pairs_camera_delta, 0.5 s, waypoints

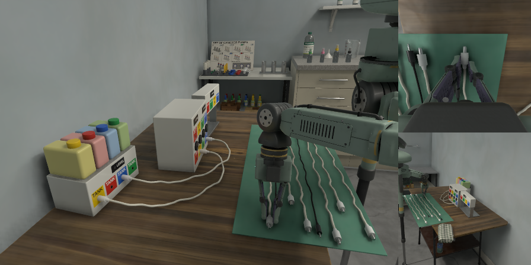R 181 204 686, -1 98 18, -97 -6 24, 15. Base. Camera 1229, -4 -93 -37

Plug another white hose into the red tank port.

position x=-21 y=-33 z=-9 rotation rx=+0.2 ry=+4.5 rz=+1.9 grip=-15 | base forward=+0 left=+0 turn_left=+0.0
